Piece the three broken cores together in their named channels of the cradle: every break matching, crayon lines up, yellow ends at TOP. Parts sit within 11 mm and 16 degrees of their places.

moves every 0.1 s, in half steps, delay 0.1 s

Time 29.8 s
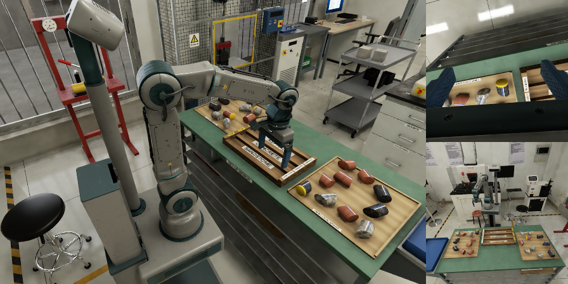C538 R549646414500600500452500588110e466566387

hold
B502500495
B509500483
B517499465
R506502500 B525499449
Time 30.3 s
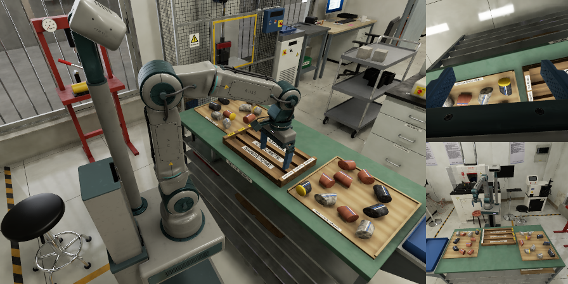C538 R551645412500600500455500589110e468566388

B530498439
R501500498 B533498434
B533498433
B532498438
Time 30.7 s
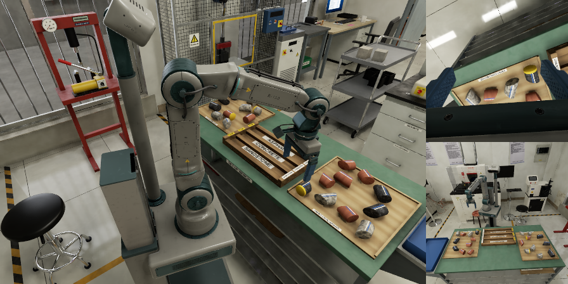C538 R568646398500600500472500596110e480566390

B527498446
B521499458
B513499475
B506500492
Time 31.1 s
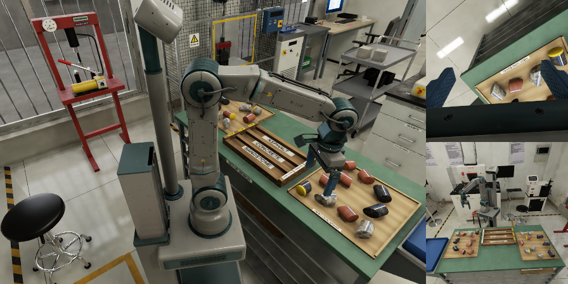C538 R579646385500600500488500599110e492566391

R497498503 B504500509
B509500524
B516500539
B522501552
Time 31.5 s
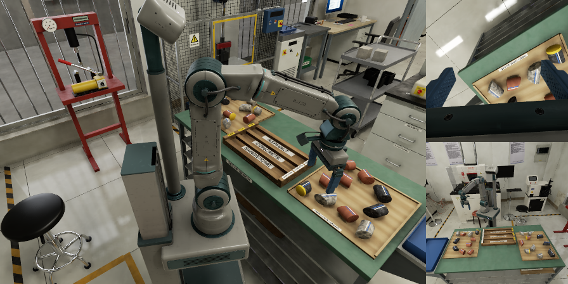C538 R582645389500600500484500599110e495566391

R502502501 B526501563
R500500503 B529502570
B531502574
B531502574
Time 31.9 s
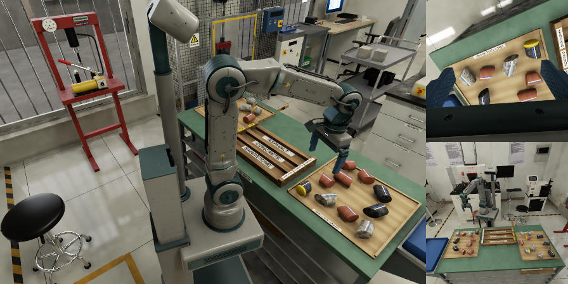C538 R592645411500600500466500594110e505566396

B530502570
B527502565
B523501555
B518501542
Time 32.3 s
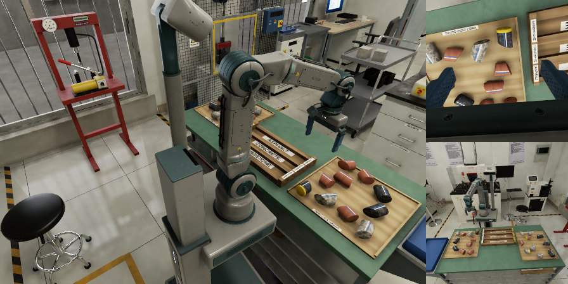C538 R598646437500600500447500585110e516566404

B512501527
R500500497 B506500513
hold
hold
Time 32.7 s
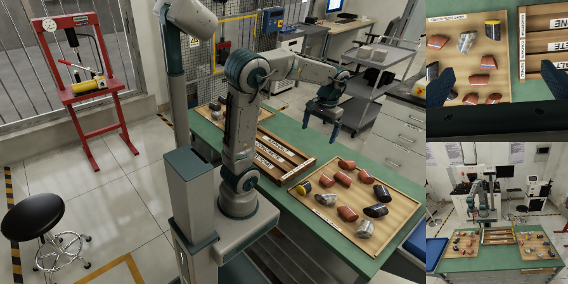C538 R598646446500600500441500581110e520566409

hold
hold
hold
R492496512
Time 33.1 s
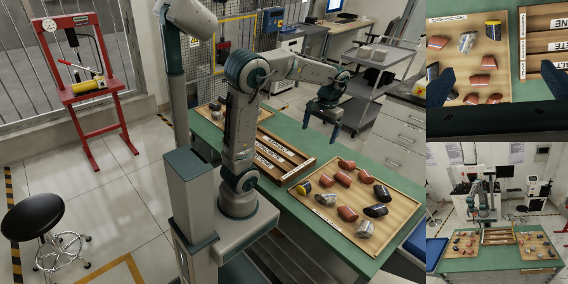C538 R598646445500600500442500581110e520566408

R482492527502500501500
R467484551503500503500
R452478572505498504500
R438472591506498505500
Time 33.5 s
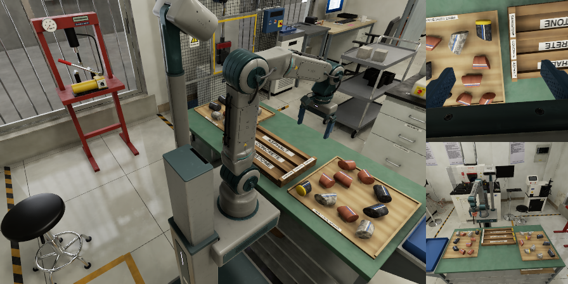C538 R593643453498600502441498581110e519566408

R429468605505498507500
R426466611505498507500
R429466610506498505500
R428466609508498506500
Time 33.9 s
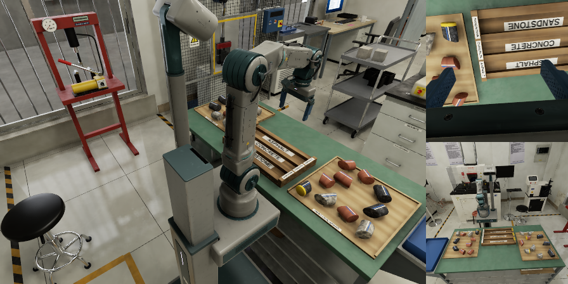C538 R578636476494600505440492580110e519566410

R428466609508500506500
R429466610508500506500
R428466609506498508500
R428466609508498506500
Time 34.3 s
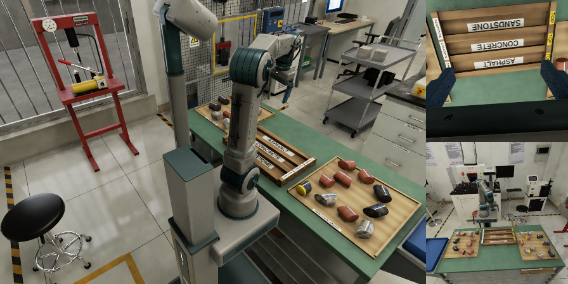C538 R562628500490599510440486579110e523566416

R430466609508498506500
R429466608508498506500
R429466610508498506500
R429466610508498506500
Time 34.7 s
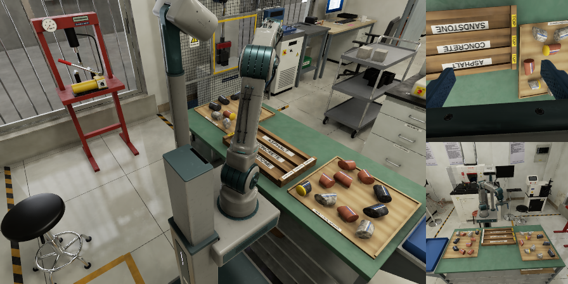C538 R546621524485598514440480577110e530568428

R429466610508498506500
R432466607508500506500
R433468603508500506500
R443472588506500505500
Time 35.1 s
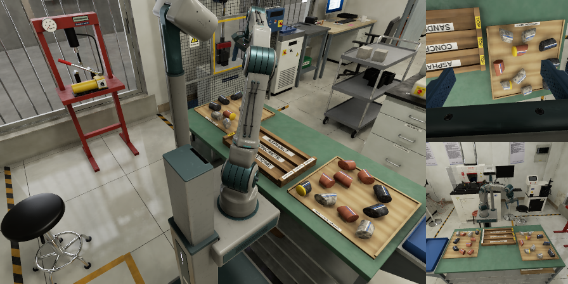C538 R531614548480596518441474576110e535574448

R456478570505498504500
R470484548506498502500
R484492528504500501500
R492494512
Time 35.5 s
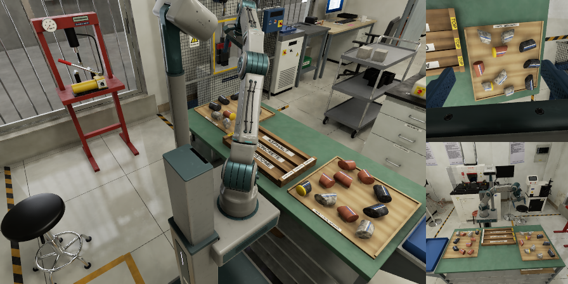C538 R521610561478595521440470575110e533584465

hold
hold
hold
hold
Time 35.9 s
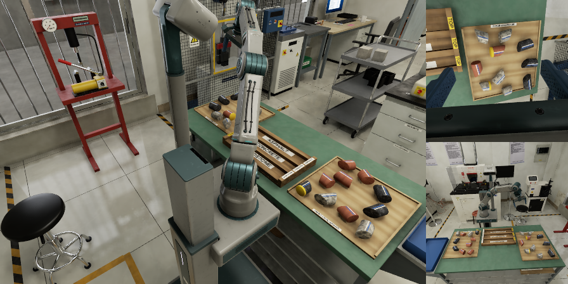C538 R521609562478595521441470575110e533586467

hold
R509500487
R519500472498500499500
R534500445497500497500
R548502423497500497500
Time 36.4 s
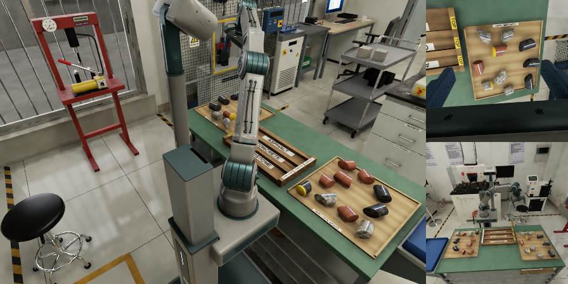C538 R523609559478595521441470575110e534583464

R560502402495500496500
R568500390493500496500
R571502387493500496500
R573504386493498496500
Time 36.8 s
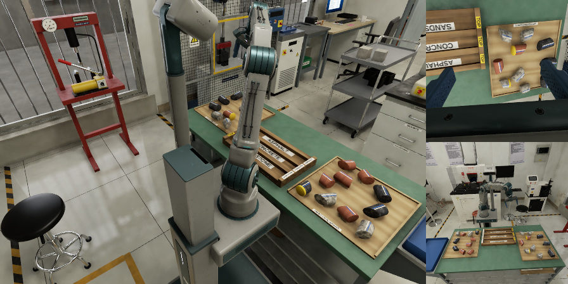C538 R535610540481596518440474576110e534573443

R572502385493498496500
R572502385491500495500
R571502387492500494500
R573500386494500495500
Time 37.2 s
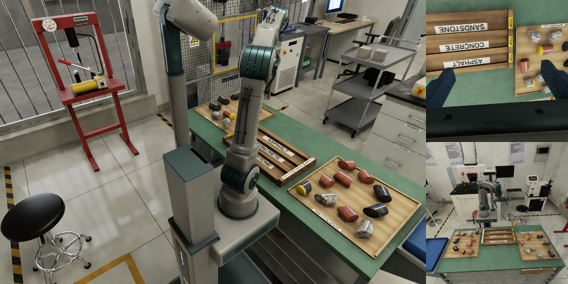C538 R551610515483598514439479576110e529567425

R573500386493500496500
R573502386493500496500
R573502386491500495500
R573500386491500495500
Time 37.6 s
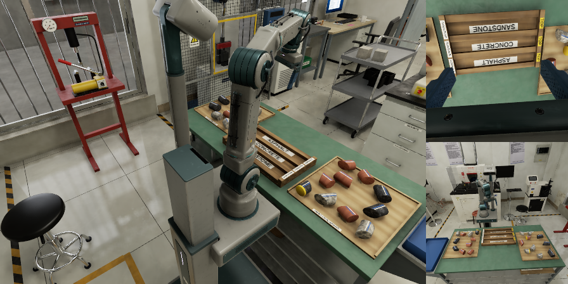C538 R567611490486599510438484577110e522566414

R573500386493498496500
R573500386493498496500
R573500386491500495500
R573500386492500494500
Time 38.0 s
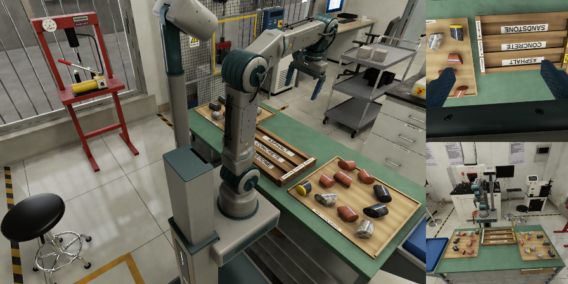C538 R582611465489599505437489577110e519566409

R575500385494500495500
R576500386493500496500
R574502389493500496500
R570502394493500496500
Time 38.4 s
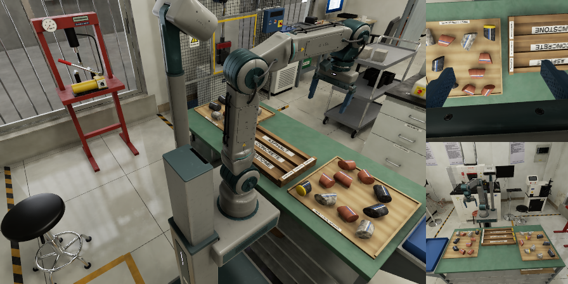C538 R598611440493600501437494578110e520566408

R560500409494500495500
R550500427494500495500
R536498452
R522500471
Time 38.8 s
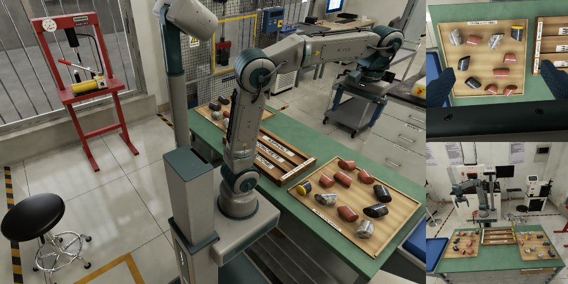C538 R611612420495600497437499578110e526566410

R509500487
hold
hold
hold
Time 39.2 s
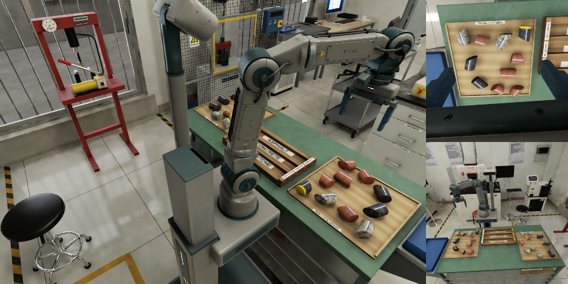C538 R614611416496600497437500578110e528566410

hold
hold
R505514497500500500460
R512532492500498500460
R520560483500496500469
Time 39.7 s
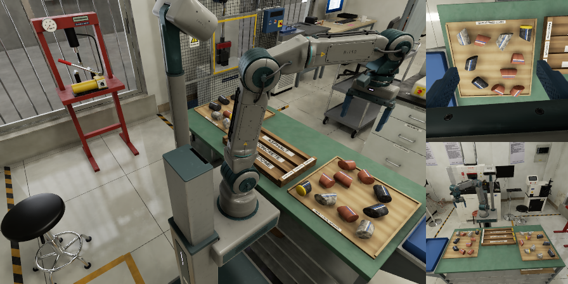C538 R614614415496600496437500578084e529566410

R529586475501496498500
R536610470501494498500
R540624466501492498500
R541630464501492498500
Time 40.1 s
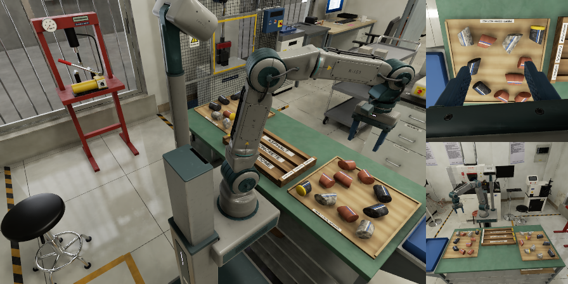C538 R621634410496600497434500575069e533566411

R541630464503494497500
R541630464501494496500
R541630464500492497500
R543630465501492498500
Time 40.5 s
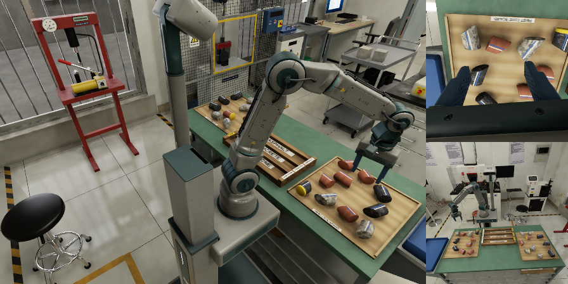C538 R629663402498600498430500571069e547569414

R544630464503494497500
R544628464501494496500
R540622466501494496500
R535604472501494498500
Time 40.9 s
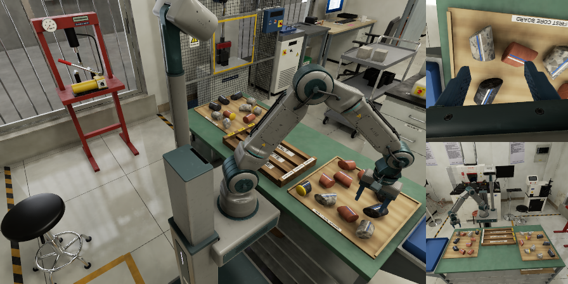C538 R638691394499600499427500568069e568578414

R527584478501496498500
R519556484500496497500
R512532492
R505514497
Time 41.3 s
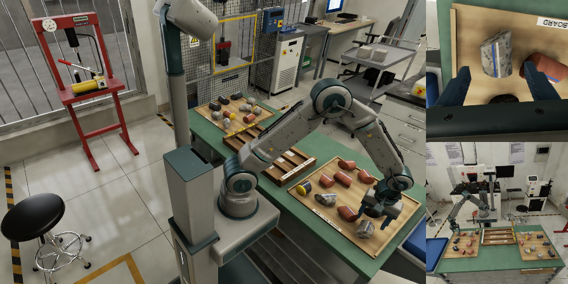C538 R643707389499600499424500565069e581587411

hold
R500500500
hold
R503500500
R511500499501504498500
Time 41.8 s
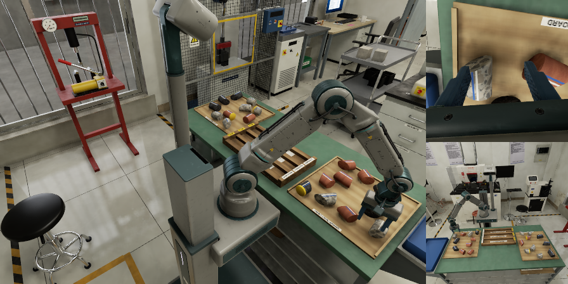C538 R644708389500600499424500565069e583588411

R524500500501508498500
R540500500502510501500
R551500499502514501500
R544500498500512500500
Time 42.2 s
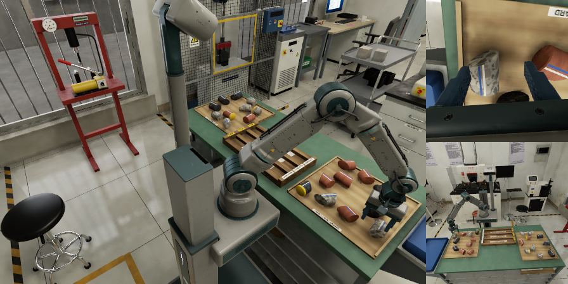C538 R649708389500600500428500569069e586591411

R527500499500508500500
R513500500
hold
R500500500
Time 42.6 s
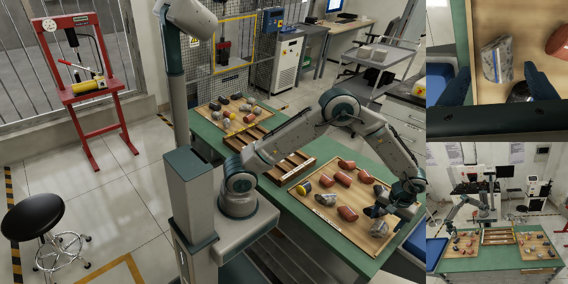C538 R656708389500600500432500574069e590595411

hold
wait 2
R502508504
R503516505
R503528505
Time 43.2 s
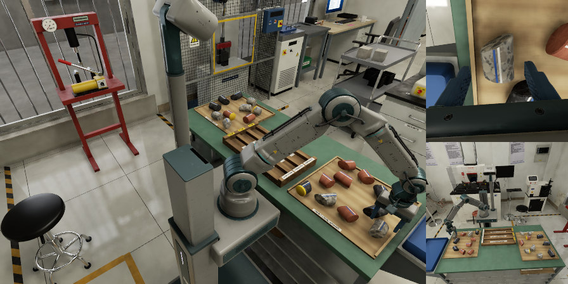C538 R656709389500600500432500573069e590595411

R505534504
R502534501
R500528500
R500520500500498497500
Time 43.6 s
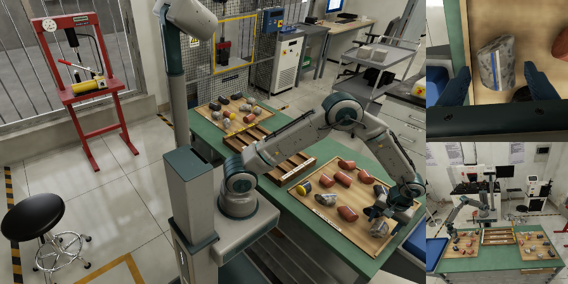C538 R656716390500600500432500573069e593599411

R500512500
R500506500500500500500
hold
hold
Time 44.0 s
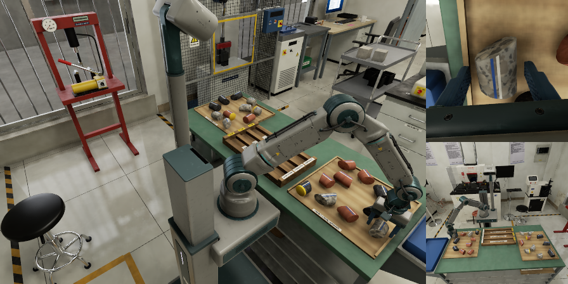C538 R656719390500600500432500573069e594600411

R500498500
hold
hold
R500500500500500500470
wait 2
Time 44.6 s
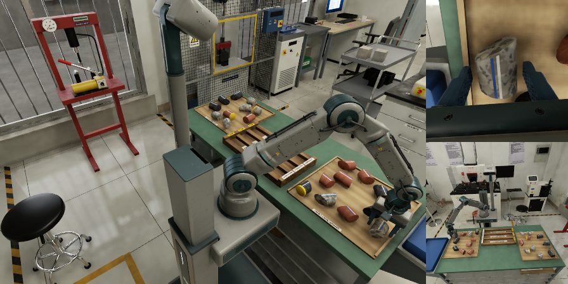C538 R657719390500600500432500573050e594600411

hold
R500492500
R500480500
R496458505500502500500
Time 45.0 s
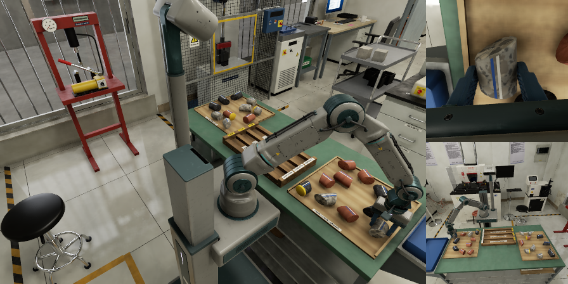C538 R657718390500600500432500573049e594600411

R488436514500504500500
R477430533500510500500
R460442556500518500500
R445462579500526500500
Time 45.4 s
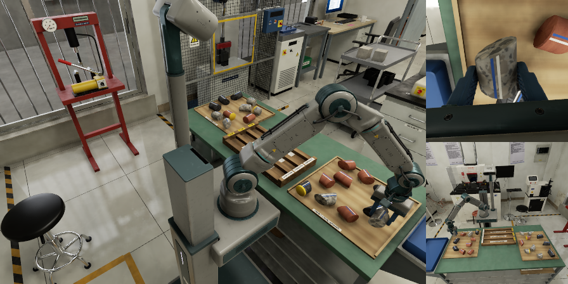C538 R653705395501600500436500577049e587592414

R432482597500530500500
R426494605500534503500
R425498607500534503500e446474559
R425500607502534501500
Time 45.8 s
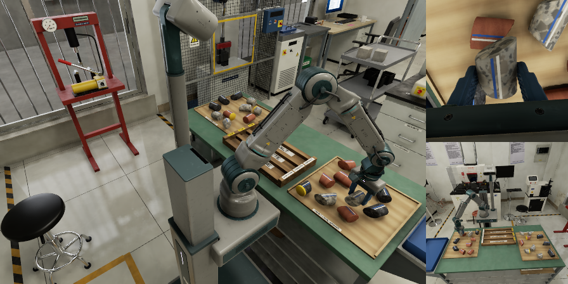C538 R638702416500600500456500590049e575584424

R423500608500534500500
R425498607500534500500
R425498607502534501500
R425498607500536503500
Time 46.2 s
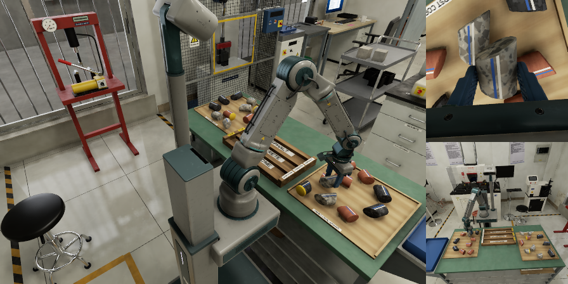C538 R622702440501600500481500598049e562579435

R425500607500536503500
R426500608502534501500
R426498605500534500500e445500543
R425498607500536500500e444502544
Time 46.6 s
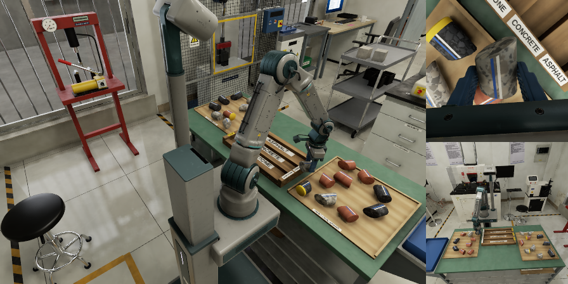C538 R606702463500600500507500600049e551577444

R423498608502536501500e448506542
R426498605502534501500
R426498605500534500500
R425498607500536500500
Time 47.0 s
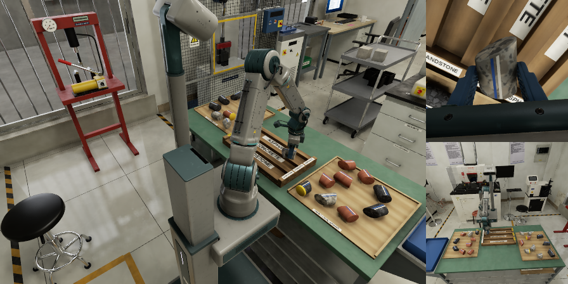C538 R589702487500600500533500594049e539578454

R425498607502536501500
R426498605502534501500
R427498606500534500500
R426498605500534500500
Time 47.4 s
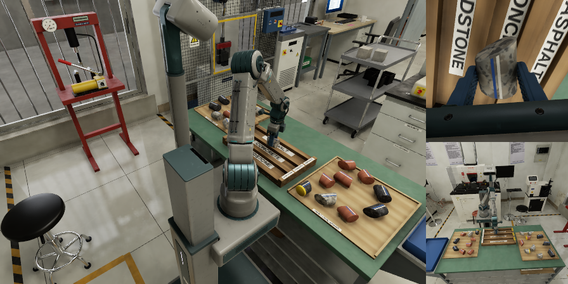C538 R573702510500600500557500582049e528582463

R427498604500534500500
R436498593502532501500
R447498578502526501500
R460498556500518500500e469526526
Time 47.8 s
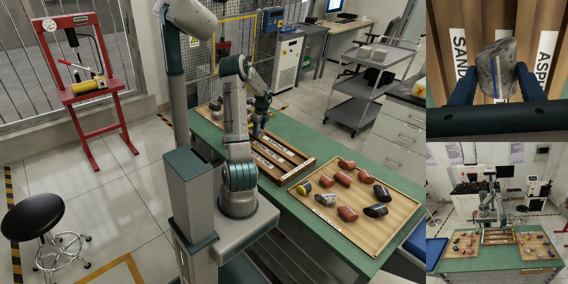C538 R558702532500600500575500566049e517589473

R476498535500512500500e477520517
R487498518
R498498506
hold
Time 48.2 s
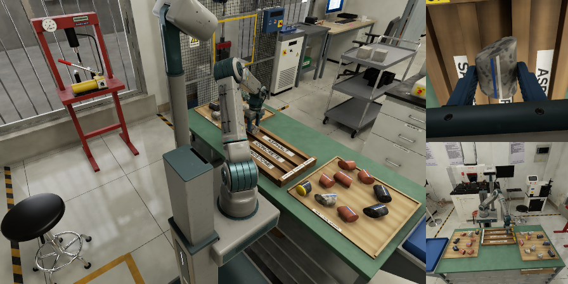C538 R553702539500600500580500560049e512594477

hold
R503506497501504498500
R505514494
R504526495502502501500
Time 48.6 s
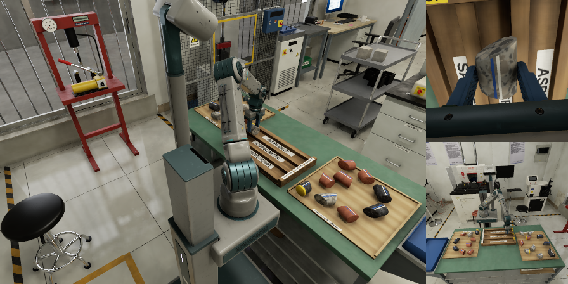C538 R553703538501600500581499559049e512594477

R501536498
R500540500
R500540500
R500534500
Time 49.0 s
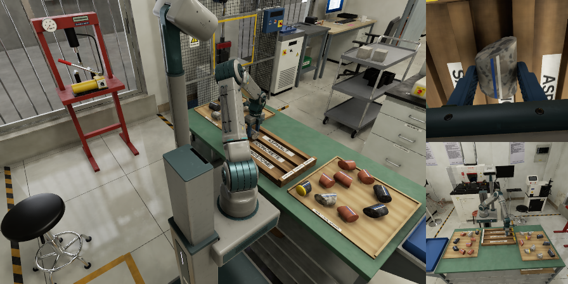C538 R553711538500600500581500559049e513597480

R500526500
R500518500
R500512500
hold
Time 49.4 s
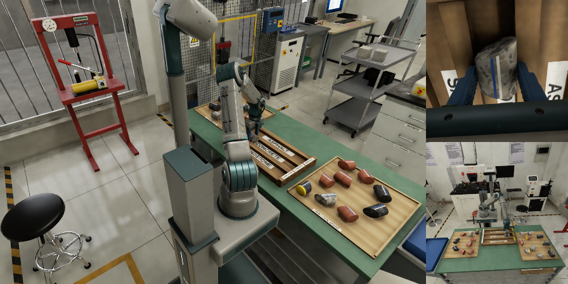C538 R553717538500600500581500559049e514600483

hold
R501504498500500500511
hold
hold
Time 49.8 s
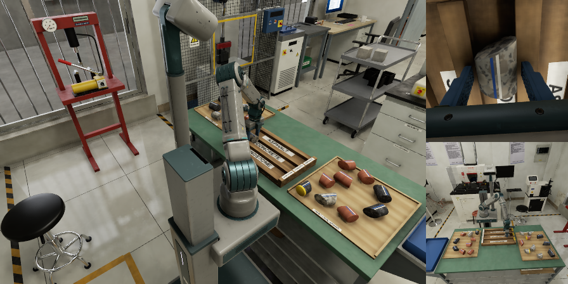C538 R554718538500600500581500559060e514601484

hold
R500498500
R500488500
R501476498
R504458495
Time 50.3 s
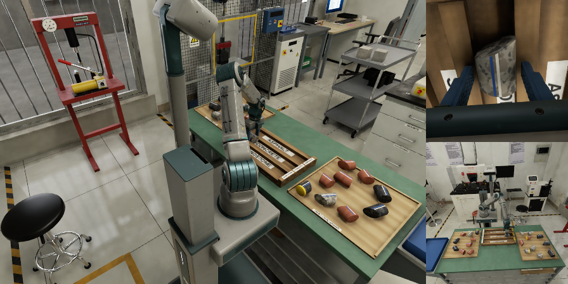C538 R554716538500600500581500559060e514600483

R511448491
R531456474
R552472455500502500508
R576488436
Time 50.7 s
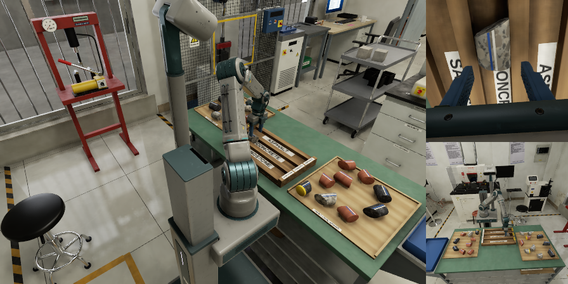C538 R558707534500600501581500559061e515595478

R593496422
R604500415500502500500
R607502412
R605502411
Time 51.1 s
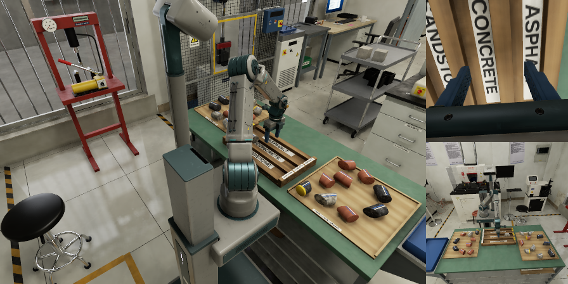C538 R579706517500600501582499558068e526590473

R607502412500502500500e560498485
R607502412e561502487
R607502412498502499500
R607502412
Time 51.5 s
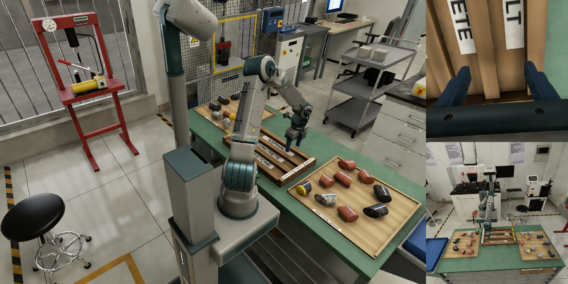C538 R602706498500600501582500557068e540589469

R607504412
R607504412500502500500
R605504411
R604504412
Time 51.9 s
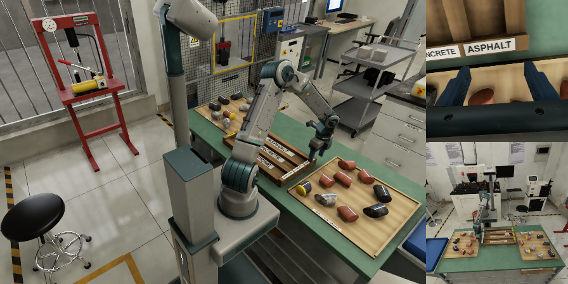C538 R625707478500600500583500556068e556591465

R599504419498502499500
R585502431
R567502444501502498500
R547502461
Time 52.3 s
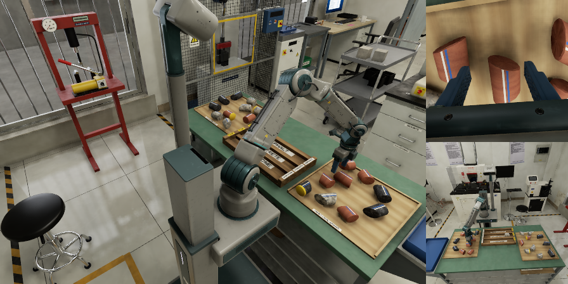C538 R645708462500600500584500555068e572597460

R528502477
R511502491
R504500498
hold
